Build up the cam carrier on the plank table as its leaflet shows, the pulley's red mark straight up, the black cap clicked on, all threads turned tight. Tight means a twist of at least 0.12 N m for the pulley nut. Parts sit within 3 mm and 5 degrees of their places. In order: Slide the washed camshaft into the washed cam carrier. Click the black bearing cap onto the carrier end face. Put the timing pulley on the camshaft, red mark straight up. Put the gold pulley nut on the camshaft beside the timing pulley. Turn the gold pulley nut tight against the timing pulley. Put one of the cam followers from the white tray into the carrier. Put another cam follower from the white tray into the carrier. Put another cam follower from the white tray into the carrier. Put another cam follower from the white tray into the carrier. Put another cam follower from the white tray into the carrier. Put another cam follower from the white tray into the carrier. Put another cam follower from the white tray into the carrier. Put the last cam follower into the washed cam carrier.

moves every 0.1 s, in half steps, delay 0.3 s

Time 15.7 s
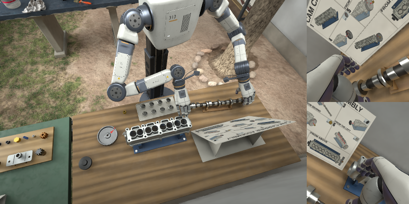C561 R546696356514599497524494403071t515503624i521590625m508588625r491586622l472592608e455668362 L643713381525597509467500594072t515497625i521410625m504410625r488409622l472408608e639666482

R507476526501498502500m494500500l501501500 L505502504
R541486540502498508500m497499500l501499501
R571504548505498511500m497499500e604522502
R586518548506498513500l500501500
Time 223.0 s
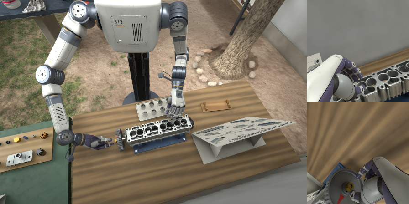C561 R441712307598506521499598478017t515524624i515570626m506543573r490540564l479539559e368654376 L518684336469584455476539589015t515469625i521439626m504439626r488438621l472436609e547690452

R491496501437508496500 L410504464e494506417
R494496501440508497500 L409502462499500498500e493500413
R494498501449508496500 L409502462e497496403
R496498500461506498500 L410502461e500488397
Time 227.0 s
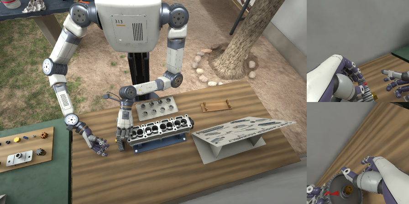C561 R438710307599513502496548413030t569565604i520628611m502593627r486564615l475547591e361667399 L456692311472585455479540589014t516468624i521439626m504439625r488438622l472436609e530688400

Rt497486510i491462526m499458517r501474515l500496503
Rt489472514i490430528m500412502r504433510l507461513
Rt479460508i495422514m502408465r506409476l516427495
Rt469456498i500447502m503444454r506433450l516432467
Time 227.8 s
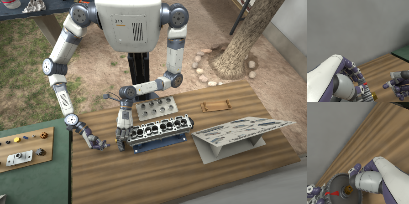C561 R438710307599513502496548413000t536562587i516558627m506546587r489544588l472546587e361666399 L456692311472585455479540589014t515468624i521439626m504439625r488438622l472436609e530688400

R511502507t499499498i500496499
R523500519t499499498
R534500528
R538498531
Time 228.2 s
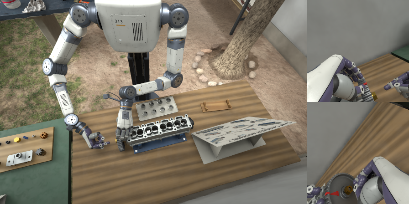C561 R438710307599513502496548413000t522545582i517550625m506544576r490540567l478538562e361666399 L456692311472585455479540589014t515468624i521439626m504439625r488438622l472436609e530688400

R535496519
R529492498
R520496479
R514502473
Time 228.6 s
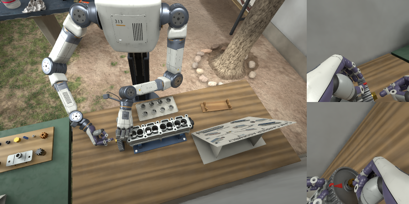C561 R444710312599513502496549413000t521544580i517548625m506544575r490540566l477538559e359666400 L456692311472585455479540589013t515468624i521439626m504439625r488438622l472436609e530688400

R510506470
R507510472
R506516475
R505522481i499507502 Lt495509502
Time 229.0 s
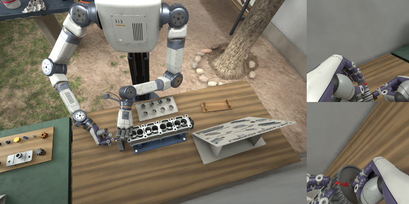C561 R448709310599512502496548413000t521544580i517546624m506544575r490540566l477538559e361666398 L456692311472585455479540589013t515468624i521439626m504439625r488438622l472436609e530688400

R502528487i499508503
R500532496i499508503 Lt495508502
R498528501i499505502 Lt494509501
R498524508i500499500
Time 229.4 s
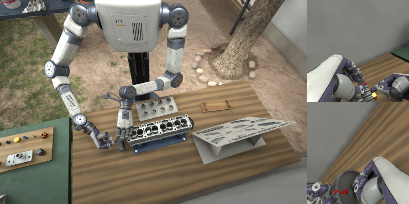C561 R449710306599512502496548413000t521544580i518543623m506544575r490540566l477538559e365668395 L456692311472585455479540589013t515467624i521439626m504439625r488438622l472436609e530688400

R495518515i500497499
R494512518
R494504520
R495496519i500498500
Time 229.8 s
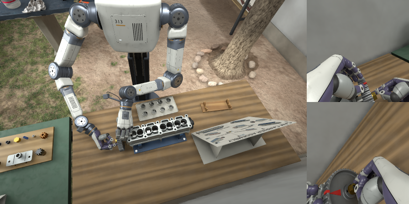C561 R449715307599513502496548413000t521544580i517551626m506544575r490540566l477538559e367671396 L456692311472585455479540589012t515466624i521439626m504439625r488438622l472436609e530688400

R496490517
R497484514 Lt495510501
R497478507
R500476500i500497499
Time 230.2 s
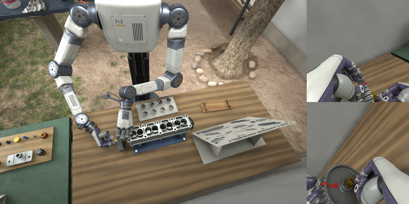C561 R448716311599513502495548413000t521544580i517550625m506544575r490540566l477538559e365671400 L456692311472585455479540589012t515467624i521439626m504439625r488438622l472436609e530688400

R501474490e487480487
R504478483
R504484476
R506494475i500502501
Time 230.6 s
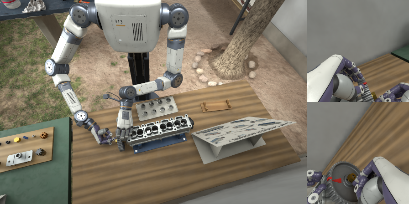C561 R447713313599513502496549413000t521544580i517546624m506544575r490540566l477538559e362669401 L456693311472585455479540589013t515467624i521439626m504439625r488438622l472436609e530688400

R507500472
R506508475
R507516477 Lt495508502
R505520481i499503501
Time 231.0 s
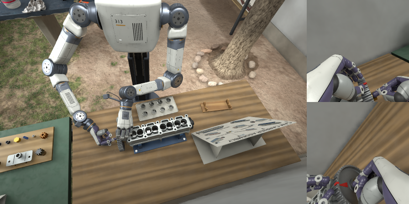C561 R448709310599512502496548413000t521544580i518545623m506544575r490540566l477538559e361666397 L456693311472585455479540589013t515468624i521439626m504439625r488438622l472436609e530688400

R504526488
R500528496i499504501 Lt495509501
R498528504
R496526509
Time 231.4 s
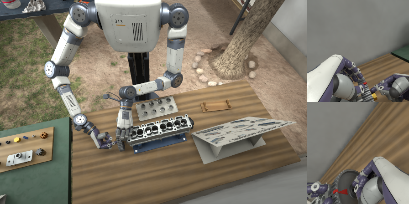C561 R449710306599512502496548413000t521544580i518546624m506544575r490540566l477538559e365668395 L456693311472585455479540589012t515467624i521439626m504439625r488438622l472436609e530688400

R495518515i500498500
R494512518i500497499
R494504520i500498500
R496498521
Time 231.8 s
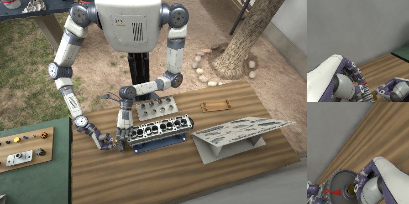C561 R449715307599513502496549413000t521544580i517550625m506544575r490540566l477538559e367671396 L456693311472585455479540589012t515466624i521439626m504439625r488438622l472436609e530688400

R496488517
R497484514i500498499
R497478507i500498499
R500476500 Lt494510502
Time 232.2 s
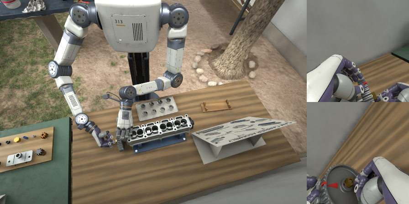C561 R448716311599513502496548413000t521544580i517549625m506544575r490540566l477538559e365671399 L456693311472585455479540589012t515466624i521439626m504439625r488438622l472436609e530688400

R501472490i501497499
R505476481i500498500
R504486476
R506494475i500499500 Lt495509501
